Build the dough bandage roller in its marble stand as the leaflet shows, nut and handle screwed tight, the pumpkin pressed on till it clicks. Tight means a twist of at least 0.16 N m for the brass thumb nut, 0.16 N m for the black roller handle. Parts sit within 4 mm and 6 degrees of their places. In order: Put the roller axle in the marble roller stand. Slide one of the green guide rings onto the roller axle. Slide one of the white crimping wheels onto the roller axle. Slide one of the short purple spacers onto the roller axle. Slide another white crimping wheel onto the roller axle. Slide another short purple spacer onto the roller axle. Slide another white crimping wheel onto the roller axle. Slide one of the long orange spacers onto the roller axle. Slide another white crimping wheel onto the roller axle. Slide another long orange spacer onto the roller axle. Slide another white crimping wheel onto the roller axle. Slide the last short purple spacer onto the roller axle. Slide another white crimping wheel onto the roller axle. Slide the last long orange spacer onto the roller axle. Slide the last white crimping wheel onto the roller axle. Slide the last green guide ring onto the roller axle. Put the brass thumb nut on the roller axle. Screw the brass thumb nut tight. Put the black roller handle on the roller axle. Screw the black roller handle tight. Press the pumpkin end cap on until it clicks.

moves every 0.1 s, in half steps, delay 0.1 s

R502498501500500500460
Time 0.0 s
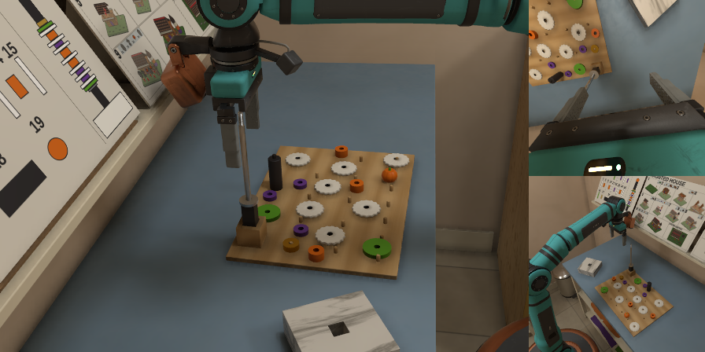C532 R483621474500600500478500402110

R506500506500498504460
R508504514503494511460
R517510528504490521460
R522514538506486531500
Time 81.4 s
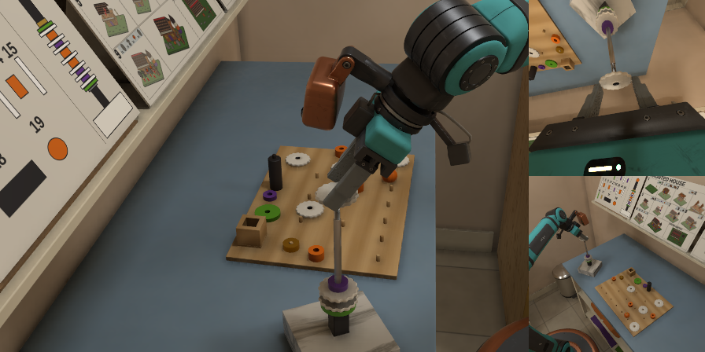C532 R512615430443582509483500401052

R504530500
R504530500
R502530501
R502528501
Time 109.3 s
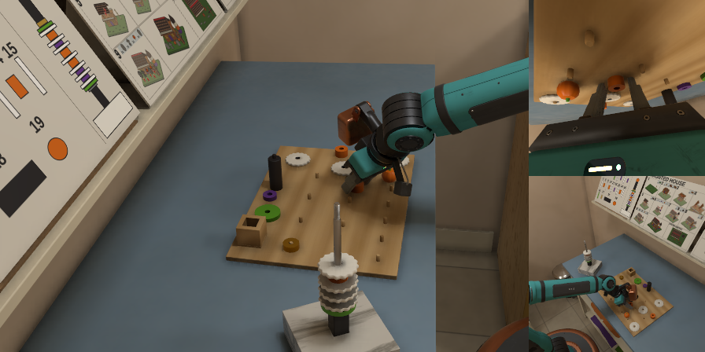C532 R532681536467582547418500442039

hold
hold
R502498501
hold
hold
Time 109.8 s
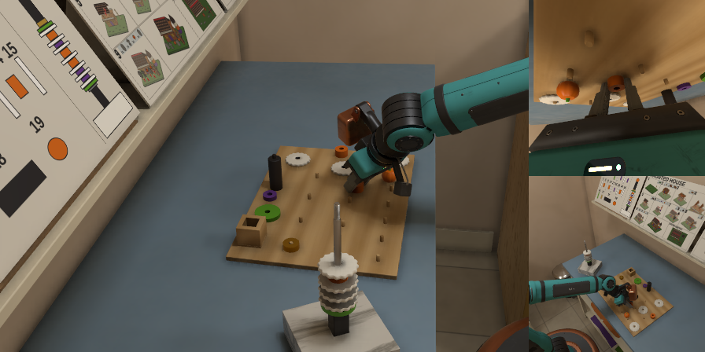C532 R532681536467582547418500442026

R503476499
R500452496
R496422475500494500500
R491410447500488500500
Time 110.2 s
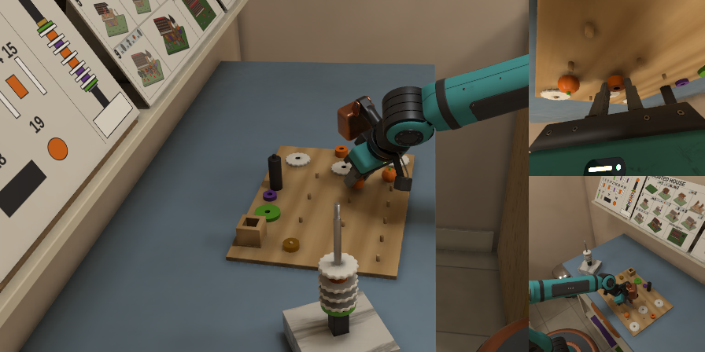C532 R532677536467582547418500442026

R485404421499480502500
R481408402499476502500
R479412394499474502500
R477416389498472499500
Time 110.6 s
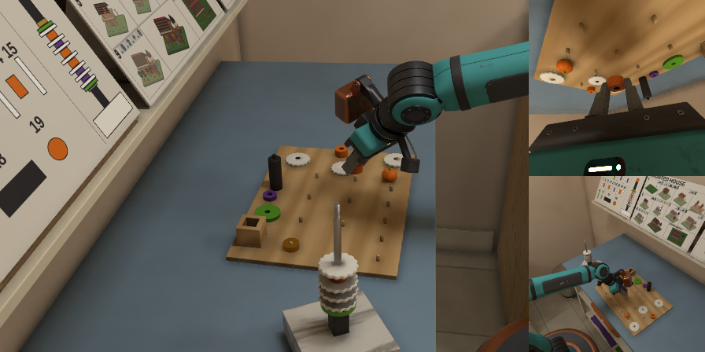C532 R529662523462582543425500434026

R479418385498472499500
R478418384498472499500
R479420383499472502500
R479420383497472501500
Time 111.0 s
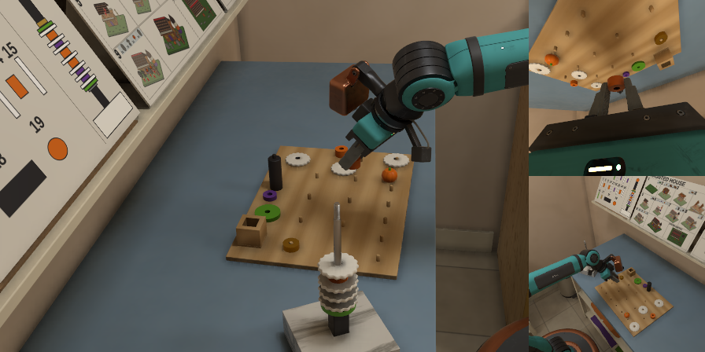C532 R525648505456582537436501423026

R479420383497472501500
R479420383498472499500
R479422383500472500500
R479422383500472500500
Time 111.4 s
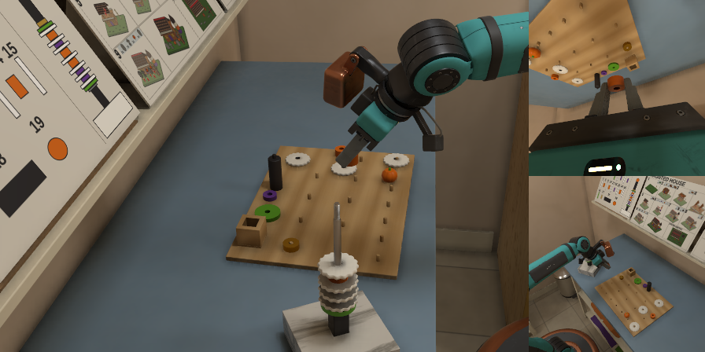C532 R522635486451582530449501414026

R478424380497472501500
R478428380497472501500
R478432375497472501500
R477440373500472500500
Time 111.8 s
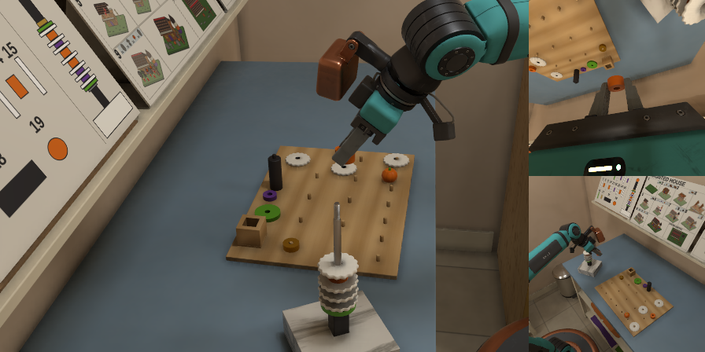C532 R518623466447582522463500407026

R476450370500474500500
R476462370498476499500
R479476381497480501500
R482490394497484501500
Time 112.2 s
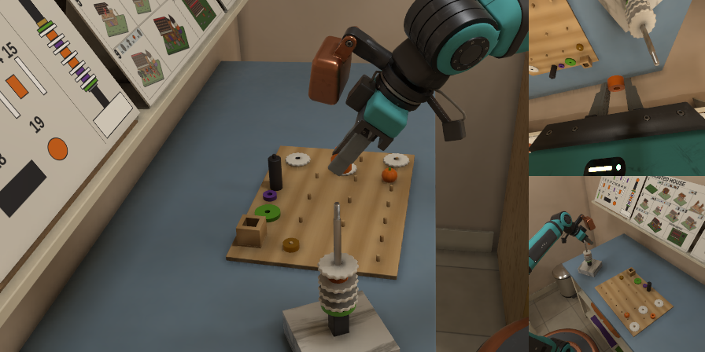C532 R514615445445582514477501403026

R486502419
R488506439500492500500
R494504465
hold
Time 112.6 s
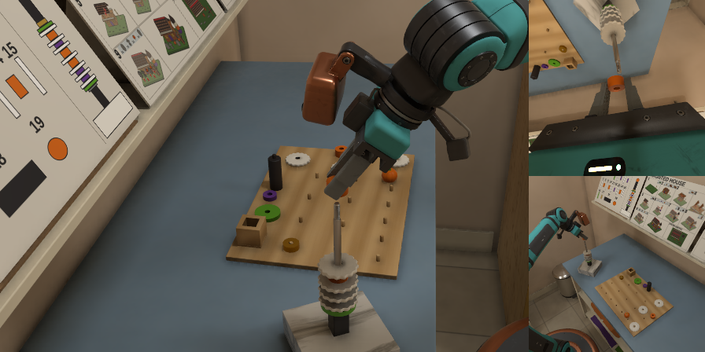C532 R512615431444582510483501402026

hold
hold
R503502499
R503508499
R504518500
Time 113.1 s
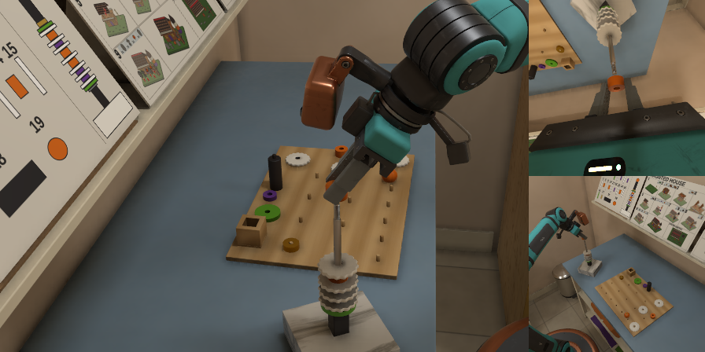C532 R512615430444582510484500401026

R503524502
R503530502
R502530501
R502530501
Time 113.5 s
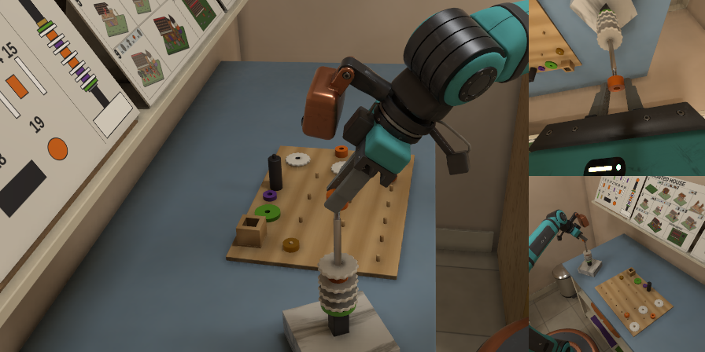C532 R512619430444582510484500401026

R502532501
R502536501
R503544499
R503558499
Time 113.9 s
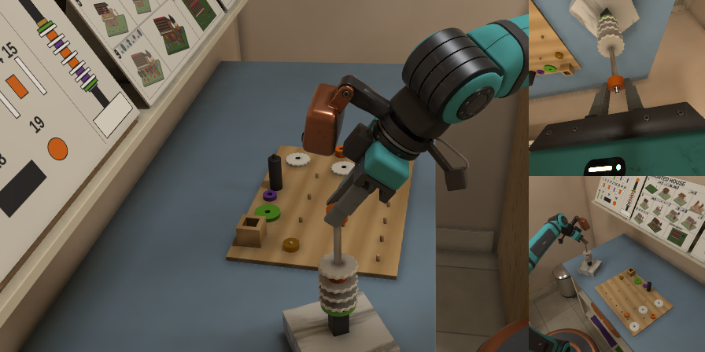C532 R512625430444582510484500401026

R503570499
R503570502
R503560502497500501500
R502542501
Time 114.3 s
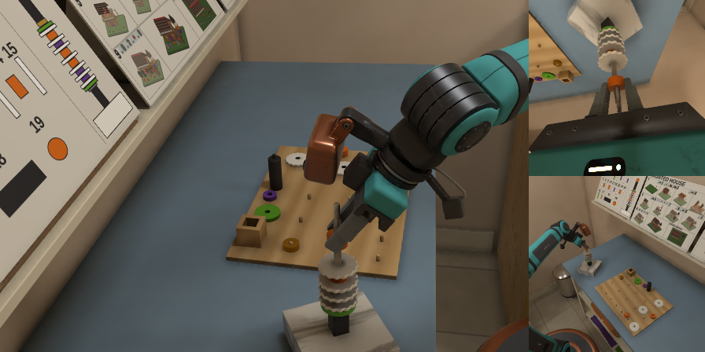C532 R512635430444582510484501401026

R502528501
R503514499
hold
hold
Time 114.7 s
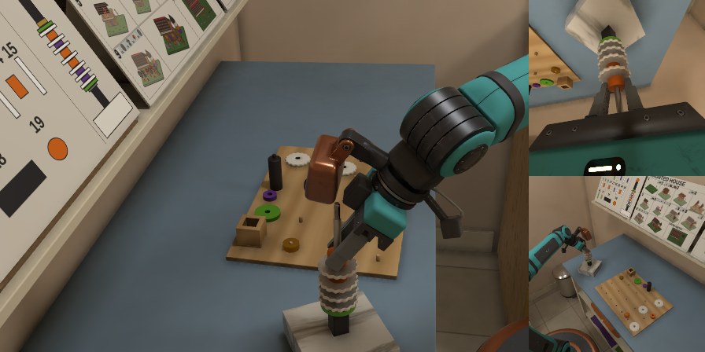C532 R512642430443582509484499401026

R502498501
hold
hold
R502498501500500500515
hold
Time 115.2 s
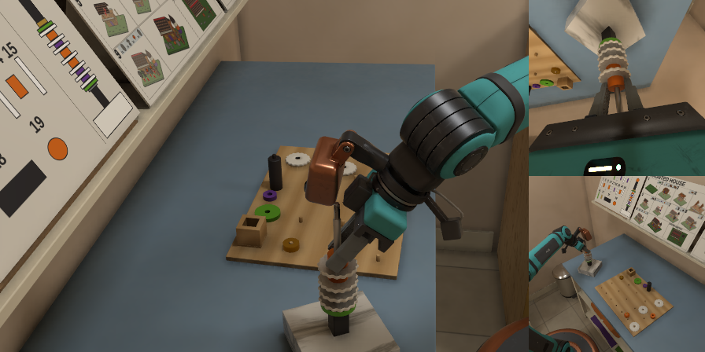C532 R512642430443582509484499401026

hold
hold
R510488499
R520472497
R536454509
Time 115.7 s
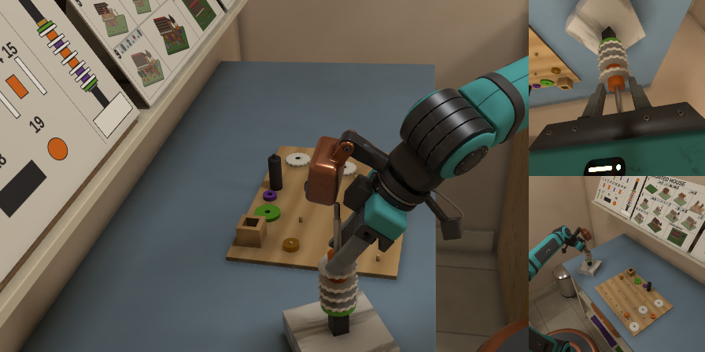C532 R512641430443582509484499401041

R550442533
R554450567
R546472602
R532500623500500500524
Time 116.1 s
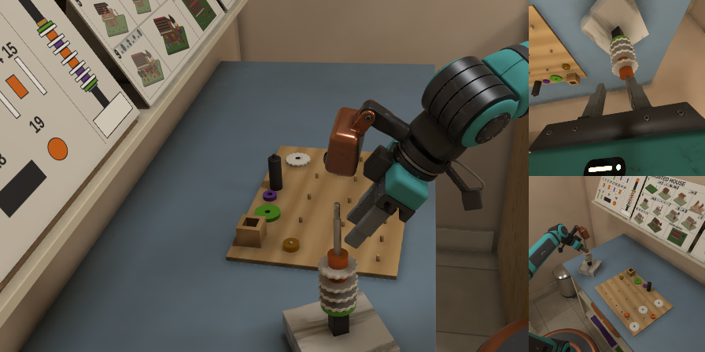C532 R520633436443582509484499401041

R521520635
R515528637
R512532638502502501500
R508536637
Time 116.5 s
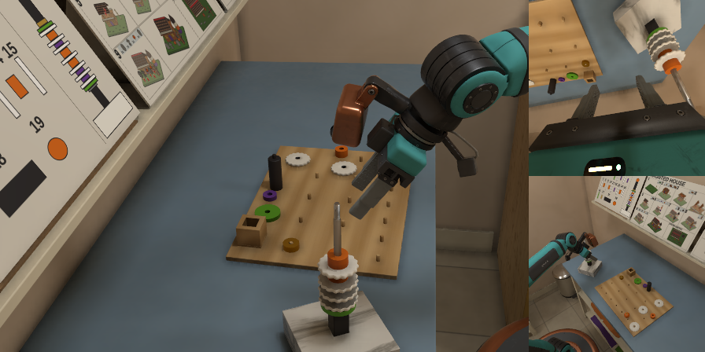C532 R523636458444582508484499401065

R508536637
R508538637
R508538637
R508538637
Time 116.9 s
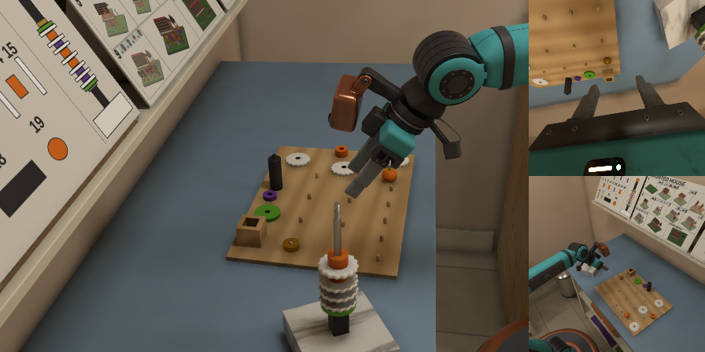C532 R524643481443582508484499401065

R508538637
R508538637
R508538637
R507538639
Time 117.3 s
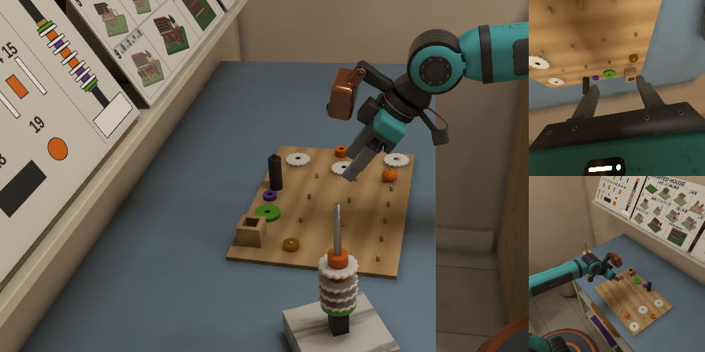C532 R525649503443582508484499401065

R507538639
R507540639
R508542637
R507548635
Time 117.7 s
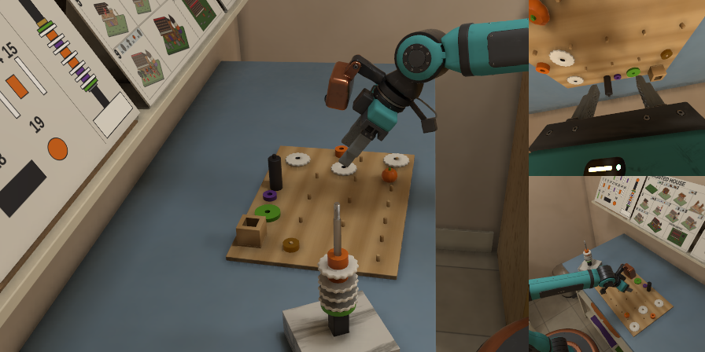C532 R525656526443582508484499401065

R508552633
R508556621
R505560601
R505560574
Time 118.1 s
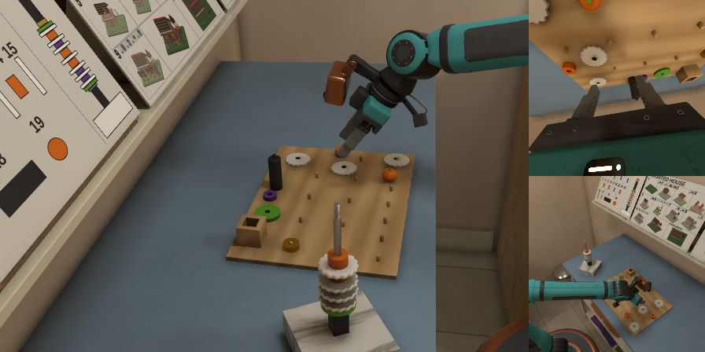C532 R526664547443582509483499401065

R503556540
R502542517
hold
hold
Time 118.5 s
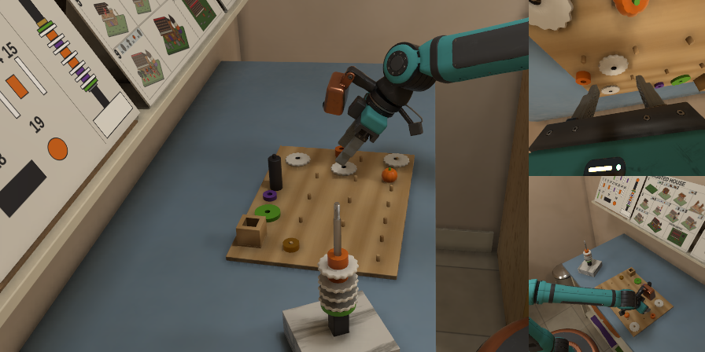C532 R526674555443582509483499401065

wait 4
R501498498
hold
hold
R501504498
R501512498
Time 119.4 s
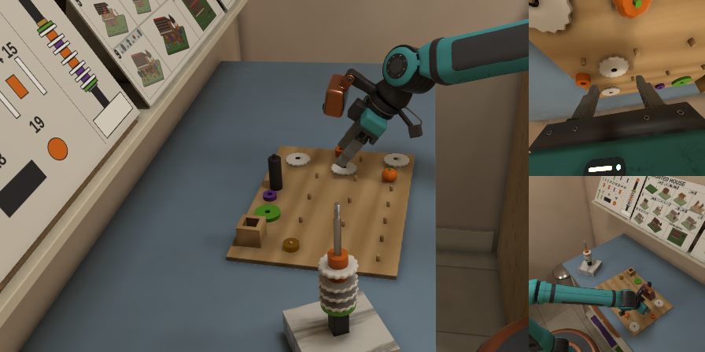C532 R526674555443582509483499401065

R501522498
R502528497501500498500
R502530497
R503526499
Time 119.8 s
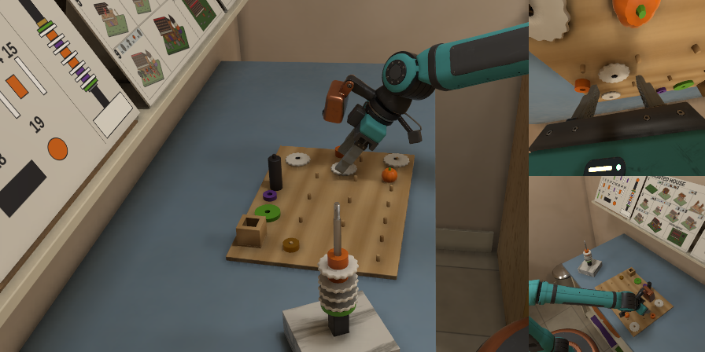C532 R526678554444582509483500401065

R502516501
hold
hold
R501498498500500500460
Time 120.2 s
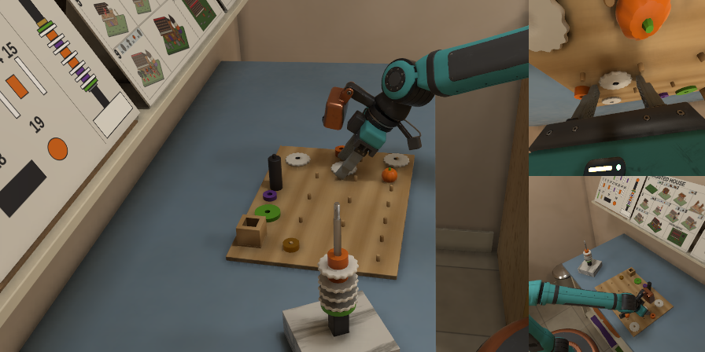C532 R526681555444582510483500401065

R501498498500500500460
R501498498500500500460
R503498499500500500490
R503498499500500500490
R503498499500500500490
R501498498
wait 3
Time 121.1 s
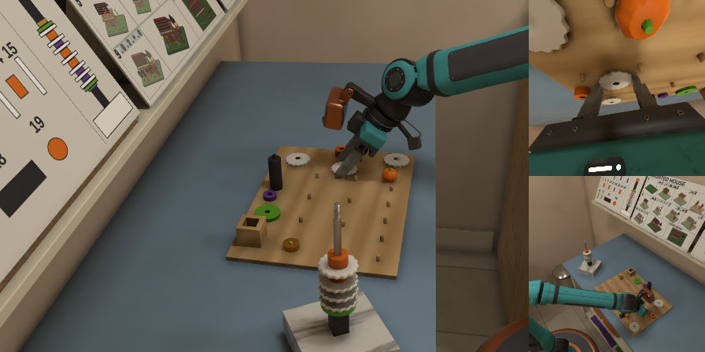C532 R526681554444582510483500401053

hold
R501476498
R501452494
R498424471
R494410442
R491408410
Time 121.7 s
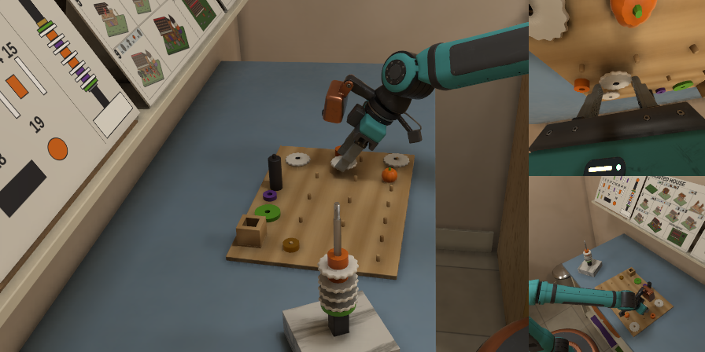C532 R526675553444582510483500401053

R487412392
R487418383499498502500
R486422378
R487426376
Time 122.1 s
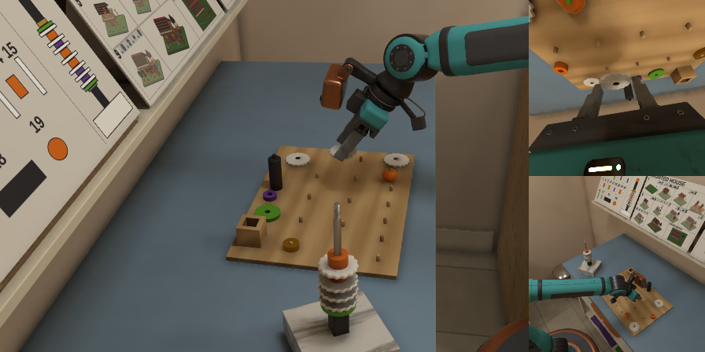C532 R524661537444582510483501401053

R485426375
R485428375
R485428375
R486428373
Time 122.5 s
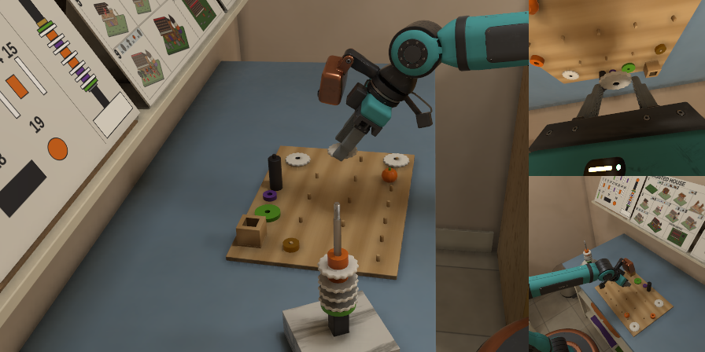C532 R522649517444582510483501401053

R486428373
R486428373
R485428375
R485428375
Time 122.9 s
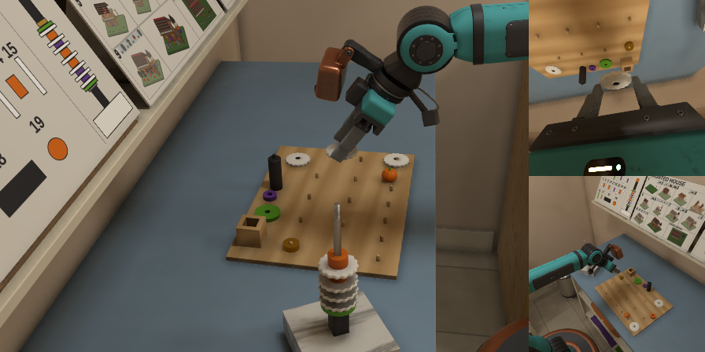C532 R520637496444582510483501401053

R486430373
R484432372
R485436370
R484440369
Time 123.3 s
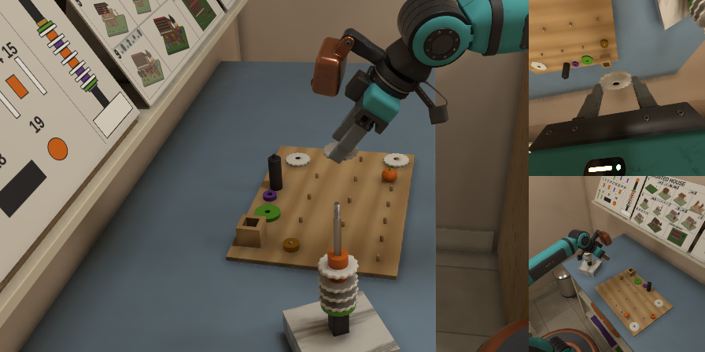C532 R517625475444582510483500401053

R484446365
R485454363
R484466365
R485480375
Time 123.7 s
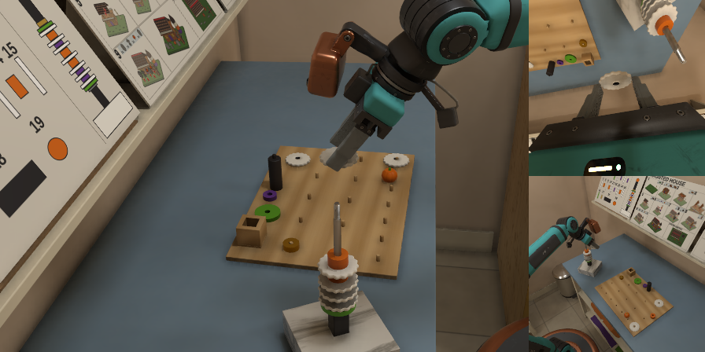C532 R515616454444582510483500401053

R486494389
R490502412
R493506434
R496504461
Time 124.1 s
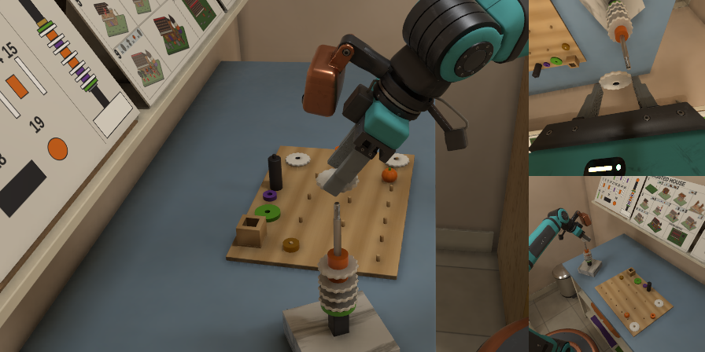C532 R512614435444582510483500401053

hold
hold
R503498499
hold
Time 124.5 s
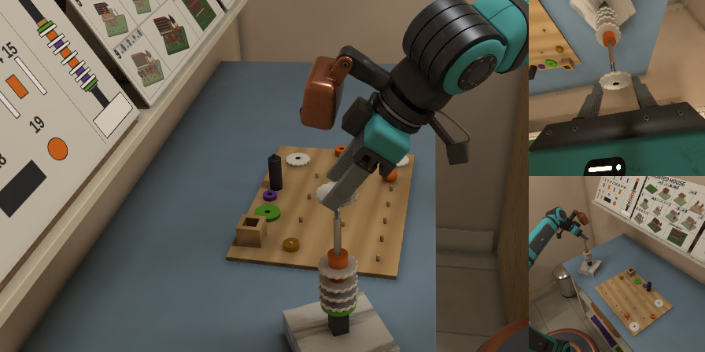C532 R512615430444582509484500401053

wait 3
R503498502
hold
hold
R503502504
R503508504
R503516504
R503524502
